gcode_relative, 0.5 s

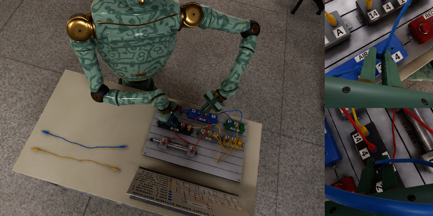R 420 133 904, 37 42 -82, 74 -67 -1, 10. L 386 289 904, 21 -56 -80, -94 -34 -1, 10. Base. Camera 830 -143 2083, -39 17 -90, 23 97 9

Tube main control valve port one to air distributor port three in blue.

T1 G91 G1 X0.4 Y0.5 Z-13.0 A0.0 B0.0 C0.0 S0.0
T2 G91 G1 X0.2 Y-0.3 Z-12.3 A0.0 B0.0 C0.0 S0.9
